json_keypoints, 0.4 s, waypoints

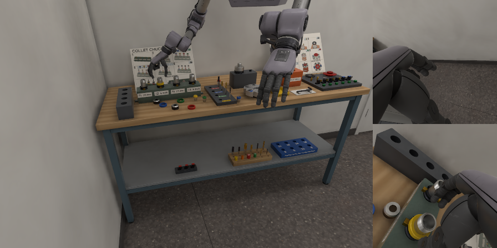R 277 -461 970, -1 -1 -100, 71 -70 0, 62, tips 14 8 124, 24 85 125, 5 85 125, -12 42 61, -27 38 56. L 569 255 1085, 0 0 -100, -100 0 0, 96, tips 15 12 123, 26 -105 124, 5 -106 125, -16 -106 122, -40 -102 103. Base. Camera 1230 416 1357, -70 -51 -49, -57 82 -5
{"right": {"points": [278.0, -460.1, 1090.2, 247.9, -432.0, 970.3, 305.9, -489.6, 970.1], "thumb": [14.4, 8.1, 124.3], "index": [23.9, 84.8, 125.4], "middle": [5.0, 84.8, 125.3], "ring": [-11.6, 42.2, 60.6], "little": [-27.1, 37.7, 56.4]}, "left": {"points": [568.9, 254.7, 1205.4, 510.9, 254.6, 1085.4, 626.9, 254.5, 1085.4], "thumb": [15.0, 12.0, 123.1], "index": [25.9, -105.4, 124.4], "middle": [5.0, -106.2, 125.3], "ring": [-16.1, -106.3, 121.7], "little": [-39.7, -102.0, 103.2]}, "base": [0.0, 0.0, 0.000]}

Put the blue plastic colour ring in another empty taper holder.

{"right": {"points": [278.9, -458.8, 1092.2, 247.9, -430.0, 972.4, 307.5, -488.6, 972.1], "thumb": [15.4, 7.7, 124.3], "index": [24.1, 86.4, 125.3], "middle": [5.0, 85.6, 125.3], "ring": [-11.5, 40.4, 66.1], "little": [-27.1, 37.8, 58.8]}, "left": {"points": [568.8, 254.9, 1205.4, 510.8, 255.0, 1085.5, 626.8, 254.9, 1085.4]}, "base": [0.0, -0.1, 0.000]}
